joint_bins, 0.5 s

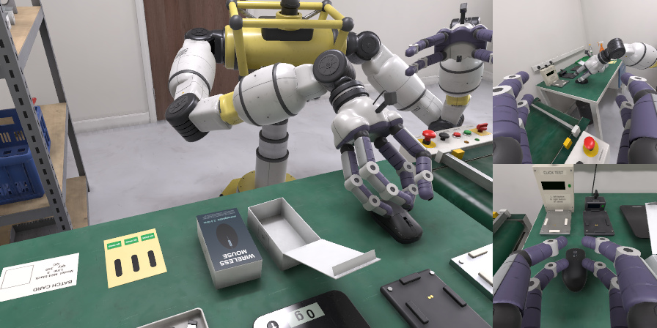R joints 81 6 -56 80 -150 75 -49, 1021 77 873, 81 27 -52, 32 -95 0, 30, tips 29 -28 234, 29 28 235, -29 29 235, -29 -28 234. L joints 31 47 23 140 -102 71 -92, 616 381 1046, 81 -58 -7, -58 -78 -24, 202, tips 29 117 235, 29 -117 234, -29 -117 234, -29 117 234. Torso joints 312. Camera 1550 -309 1306, -84 9 -54, 9 100 3

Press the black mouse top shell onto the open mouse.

126 128 127 128 127 126 128 39 128 128 128 128 128 128 128 125 128 128 128 128 128 128 128 128 128 128 128 255 128 128 128 128 128 128 128 128 128 128 128 128 128
